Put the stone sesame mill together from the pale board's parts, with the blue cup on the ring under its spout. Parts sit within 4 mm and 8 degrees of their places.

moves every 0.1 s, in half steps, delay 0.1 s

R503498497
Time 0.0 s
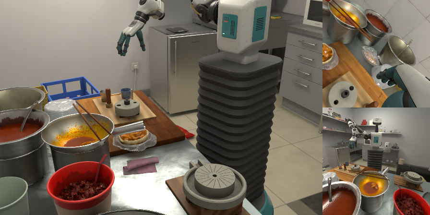C524 R468595617500600500424500435096t515488623i521606624m504606625r487607622l472604602e504509704

hold
Ri501500500r500489501l500498501
Ri502500500m501500500r500458494l502476507
Rm502500500r502436467l506446496
Rm502500500r503448447l507438468
R501496499i501500500r502476456l504462454
Rl502488462
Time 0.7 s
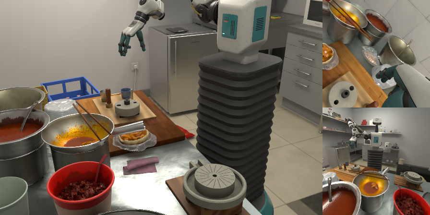C524 R468595617500600500424500435096t515488623i523606624m506606625r490540581l478541587e504509703

Rl500500484
Rr500501495l501500494
Rr500500498l500500498
R499496499499502501500r500500498
R490492498496504501500r500500498
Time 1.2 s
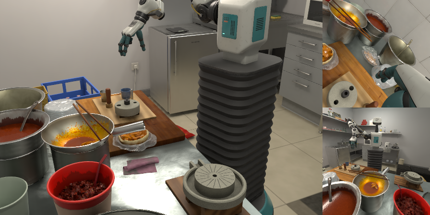C524 R467595617500600500424500435096t515488623i524605624m506606625r490540568l479539560e504509704

R480490503492504500500r500500498
R473486504489506500500
R465484507486510500500
R459484509486512500500
R452484514483512500500
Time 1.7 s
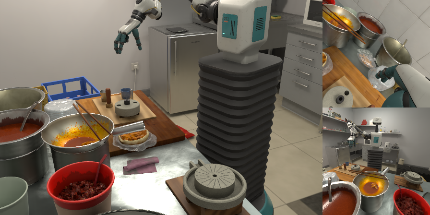C524 R461593618500600491420494440096t515488623i524605624m506606625r490540566l478539560e503517711

R449486516482514498500
R446490522479516495500
R445496526477518494500
R443502528476518495500
R444510529477518494500
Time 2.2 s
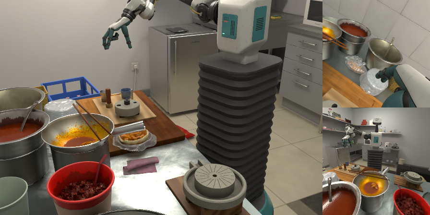C524 R448591623501597475413488452096t515488623i524605624m506606625r490540566l478539560e501532721

R447518529477518491500
R453524526479518490500
R459530524479516490500
R463538519480514488500
R467544515482514487500e511594497
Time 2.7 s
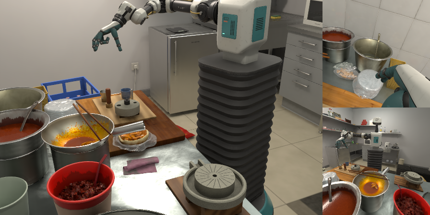C524 R435596630503590456406488468096t515488623i524605624m506606625r490540566l478539560e502559727

R473544512483514488500e506586492
R480544505483510488500
R486542503486508489500
R490540498487506487500
R494534494490506490500
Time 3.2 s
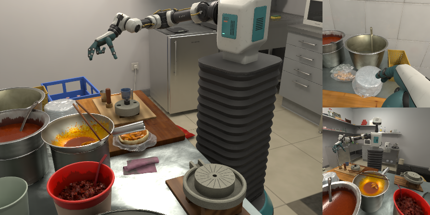C524 R429607632508581443402495479096t515488623i524605624m506606625r490540566l478539560e504580725

R497528494493504493500
R499520496494504494500
R500512497496502496500
hold
hold
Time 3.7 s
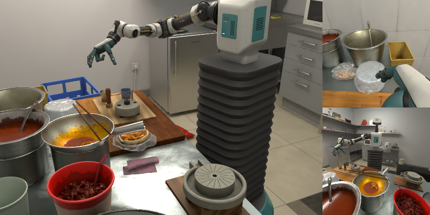C524 R427615631511577437402500482096t515488623i524605624m506606625r490540566l478539560e505590721

hold
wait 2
R503494497
R504494496
hold
hold
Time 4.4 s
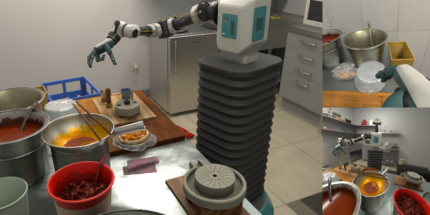C524 R428614631512577437402500482096t515488623i524605624m506606625r490540566l478539560e505590721

hold
B499501500
B491506500
B479514500
B466523500
B460528500
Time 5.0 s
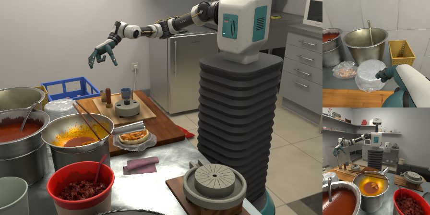C524 R430615631512576437402501482096t515488623i524605624m506606625r490540566l478539560e510590722

B460528500
B468522500
B481513500
hold
hold
